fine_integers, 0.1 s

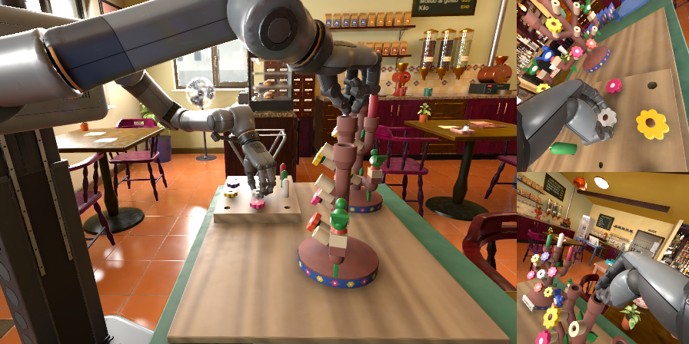R 755 99 324, 9 55 -83, 65 60 46, 0, tips 15 40 123, 24 50 125, 6 50 124, -13 42 61. L 496 285 62, 1 2 -100, -88 47 0, 32, tips 16 -21 123, 26 -71 125, 6 -67 124, -13 -40 64. Base. Camera 824 -409 369, -41 86 -31, 91 42 -2
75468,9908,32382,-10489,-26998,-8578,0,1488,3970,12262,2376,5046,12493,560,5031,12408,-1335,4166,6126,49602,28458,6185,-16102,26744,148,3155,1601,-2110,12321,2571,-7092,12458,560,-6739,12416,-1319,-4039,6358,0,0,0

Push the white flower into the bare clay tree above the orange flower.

75471,9903,32373,-10489,-26997,-8579,0,1506,4116,12200,2371,4884,12473,560,4896,12338,-1340,4162,6048,49618,28468,6267,-16102,26744,152,1611,1901,-4510,11721,2471,-5792,12158,560,-5639,12016,-1317,-4041,6121,21,0,0
